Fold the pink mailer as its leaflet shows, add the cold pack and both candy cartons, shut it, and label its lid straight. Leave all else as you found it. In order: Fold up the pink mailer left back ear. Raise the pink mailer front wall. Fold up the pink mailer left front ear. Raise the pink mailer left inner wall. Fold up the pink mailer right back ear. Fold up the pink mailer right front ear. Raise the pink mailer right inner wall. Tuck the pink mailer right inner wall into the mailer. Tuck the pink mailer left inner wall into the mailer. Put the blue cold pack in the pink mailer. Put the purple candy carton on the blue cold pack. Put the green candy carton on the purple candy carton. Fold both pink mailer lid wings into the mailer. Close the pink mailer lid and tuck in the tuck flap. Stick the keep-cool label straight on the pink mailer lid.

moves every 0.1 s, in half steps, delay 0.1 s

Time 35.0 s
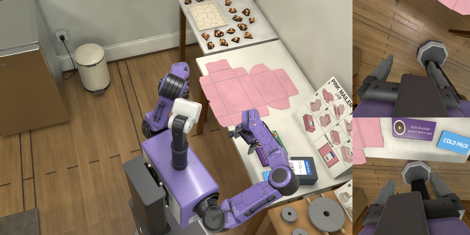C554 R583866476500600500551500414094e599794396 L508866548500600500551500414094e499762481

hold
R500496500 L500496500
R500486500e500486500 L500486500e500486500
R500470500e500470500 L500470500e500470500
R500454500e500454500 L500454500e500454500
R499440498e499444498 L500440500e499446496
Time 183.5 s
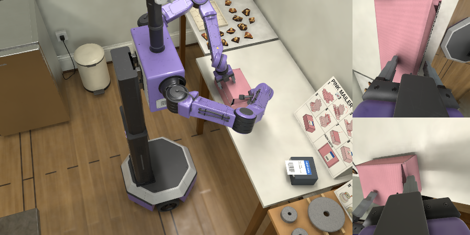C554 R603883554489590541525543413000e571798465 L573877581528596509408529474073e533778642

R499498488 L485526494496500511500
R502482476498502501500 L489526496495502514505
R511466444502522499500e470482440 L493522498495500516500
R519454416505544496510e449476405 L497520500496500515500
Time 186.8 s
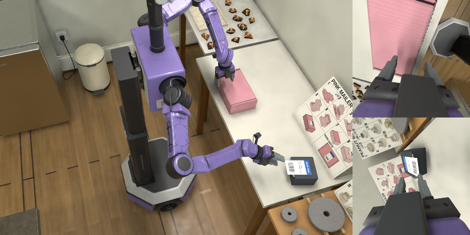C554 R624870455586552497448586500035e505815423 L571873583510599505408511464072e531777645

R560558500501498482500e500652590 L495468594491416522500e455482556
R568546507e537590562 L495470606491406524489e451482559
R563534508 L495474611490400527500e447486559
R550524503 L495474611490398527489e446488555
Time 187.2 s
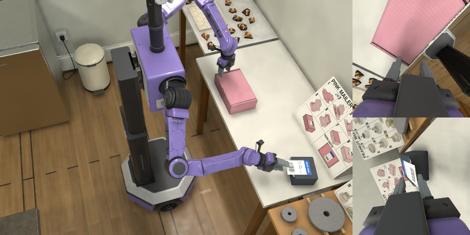C554 R633879454590543498457590500035e502841436 L570867598498600502432500426050e525774653

R530514500 L494472609489396528500e445490551
R514506499500500500490 L495472606490398527490e446492548
R504500499 L495472604490400527500e448496544
R500496500500500500483 L496476595491408524496
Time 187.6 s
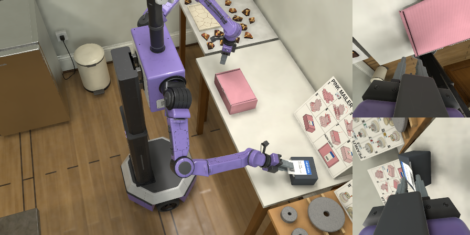C554 R638882454590543498457590500025e508844438 L569863615485598490484487402029e516772662

R500494500 L499480578493424520500
R500494500500500500495 L500484557495444516500
R500494500 L501490534497466510500
R500492500 L500494517
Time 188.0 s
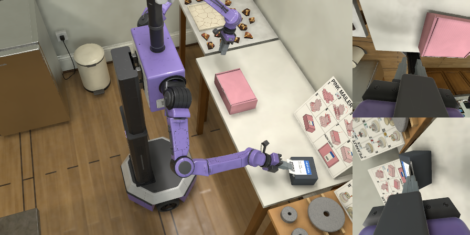C554 R638881454590543498457590500000e508843438 L569860628480596478527484405025e509771667

R498478501500500497500
R496460501499500496500
R493440500
R492426499498500494500
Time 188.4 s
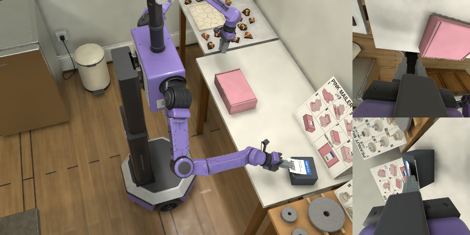C554 R638877454591542498458591500000e507843437 L569859629480595477532484407025e508771668

R493422500500500493500
R494432502
R496448501e494480485
R498464501500500497500e498482487
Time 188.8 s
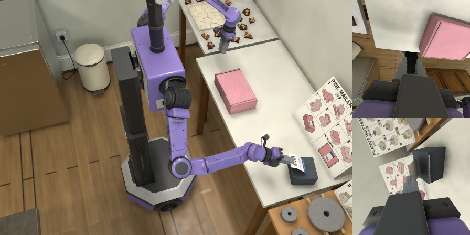C554 R637865454592539498461592500000e505840435 L569859629480595477532484406025e508771668

Re500488493
R500492500
hold
hold
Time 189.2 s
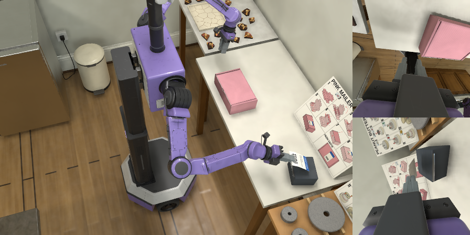C554 R637862454593538498462593500000e505837433 L569859629480595477531484406025e508771668

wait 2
L498500501
hold
L497498500
hold
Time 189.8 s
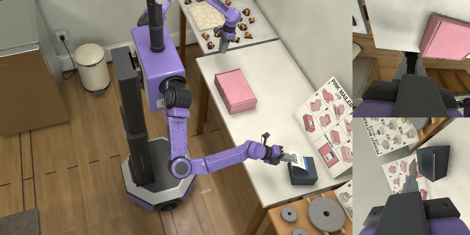C554 R637862454593538498462593500000e505837433 L569859629480595477532484406025e508771668

hold
L500500500
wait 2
R503480518494484495500e502486489
R506448548483460488500e506456471
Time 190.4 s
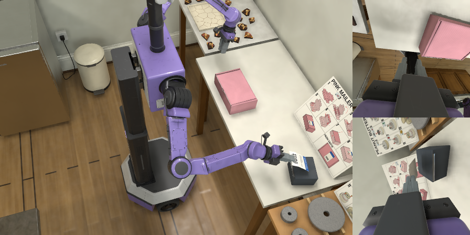C554 R637862454593538498462593500000e505837433 L568859629480595477532484406025e508771668

R508416584474436479500e517426455
R505400611471424472500
R500396634475422466500
R495396651480424463500
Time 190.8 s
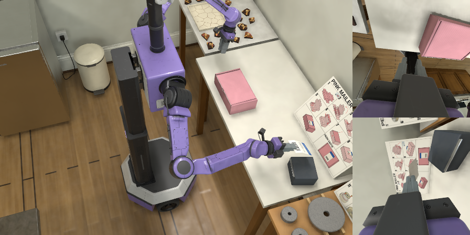C554 R638849467593529524477595477000e507828428 L568859629480595477531484406025e508771668

R486402665486428461500
R479410673493434460500
R470418674501440462500
R462424673509444461500e588434514
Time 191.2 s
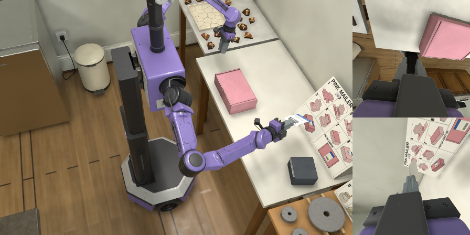C554 R636834493581513557508594467000e517810423 L568859629480595477531484406025e508771668

R456428665514450462500e612378526
R454432659520460463500e633348551
R454438656528470467500e635364571
R449446663536478471500
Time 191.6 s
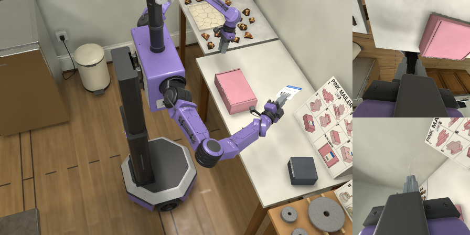C554 R629822519563492577536591480000e533795426 L568859629480595477531484406025e508771668

R444456666543486478500
R441470661549500486500
R441494651552516499500
R442526640549532516500
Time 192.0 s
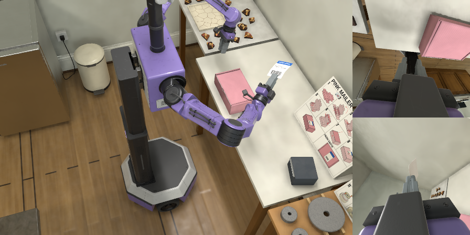C554 R621815546556467576548588504000e554784442 L569859629480595477531484406025e508771668

R440562624540546533500
R436596605525552551500
R425622586508552564500
R413636570494548572500
